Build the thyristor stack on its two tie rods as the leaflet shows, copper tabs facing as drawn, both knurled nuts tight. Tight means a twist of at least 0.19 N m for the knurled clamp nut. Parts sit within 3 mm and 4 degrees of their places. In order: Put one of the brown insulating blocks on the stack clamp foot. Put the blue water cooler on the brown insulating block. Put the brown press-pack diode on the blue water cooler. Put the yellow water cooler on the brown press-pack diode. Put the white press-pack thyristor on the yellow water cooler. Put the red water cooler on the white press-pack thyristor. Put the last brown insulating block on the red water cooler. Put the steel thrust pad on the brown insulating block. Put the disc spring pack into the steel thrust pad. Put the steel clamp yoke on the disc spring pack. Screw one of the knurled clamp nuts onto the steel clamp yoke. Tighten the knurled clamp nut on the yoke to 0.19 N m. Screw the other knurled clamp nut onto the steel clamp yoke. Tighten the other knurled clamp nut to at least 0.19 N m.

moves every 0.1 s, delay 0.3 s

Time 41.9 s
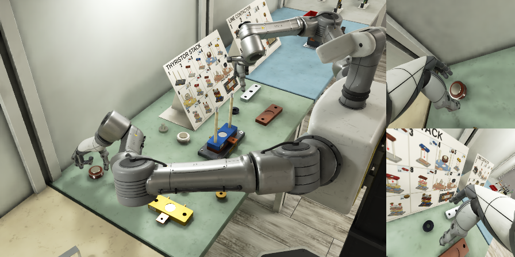C539 R544710592500600500493500600098t509493634i525604637m507609635r489543571e627652598 L407737492500600499599500486073t511493634i525402636m507404636r489456571e461667405

Li500503500m500505500
Lt501496500i500503500m500505500
Lt501496500i500503500m500505500
Lt501496500i500503500m500506500
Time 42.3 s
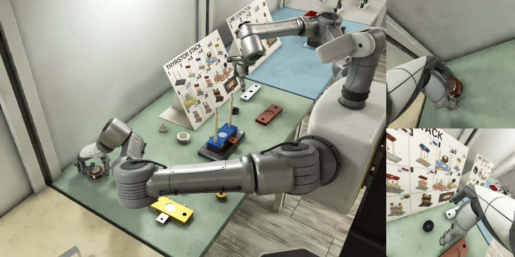C539 R544710592500600500493500600098t509493634i525604637m507609635r489543571e627652598 L407743492500600499599500486065t512489634i525405636m507410636r489456571e461670406

Lt501496500i500503500m500506500
Lt501496500i500504500m500501500
Lt501496500i500504499
Lt500501500i500504499
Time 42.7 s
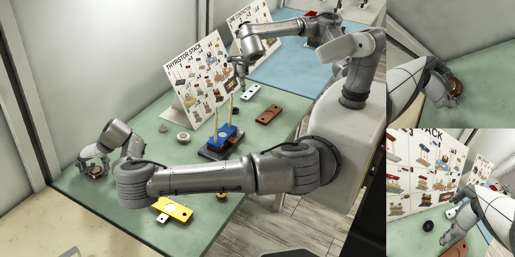C539 R544710592500600500493500600098t509493634i525604637m507609635r489543571e627652598 L407744492500600499599500486056t513485634i525409636m507416636r489456571e461670406

Li500505500
Li500505500
hold
Li500501500
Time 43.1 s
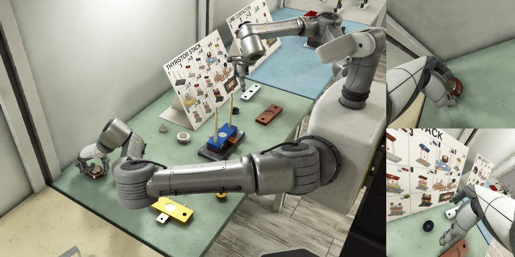C539 R544710592500600500493500600098t509493634i525604637m507609635r489543571e627652598 L407744492500600499599500486052t513483634i525414635m507416636r489456571e461670406

Lt501483498i499507499m500509498r500500499
Lt503465492i499516497m500517495r500500497
Lt505454484i498523494m499523491
Lt504455485m499522492r500500497
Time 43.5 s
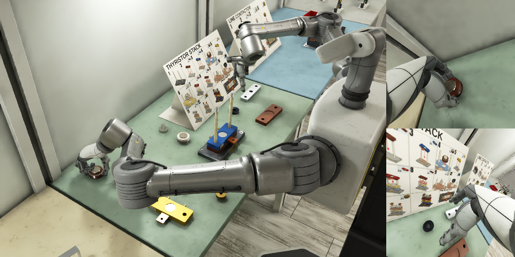C539 R544710592500600500493500600098t509493634i525604637m507609635r489543571e627652598 L407744492500600499599500486051t513485634i525418635m507417636r489456571e461670406

Lt505455483i497525493m499524491r500500497
Lt505455484r500500497
Lt505455484r500500497
Lt505455484r500499497
